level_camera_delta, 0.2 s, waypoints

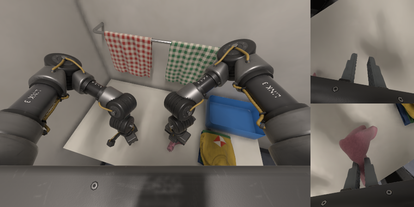R 105 606 181, 4 100 -4, 75 -6 -66, 10. L -131 627 193, 0 100 -1, -56 0 83, 22. Base. Head 0 56. Camera 758, 0 83 56, 100 0 0

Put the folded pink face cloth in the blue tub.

R512482504501497501495 L500500500 B500500500
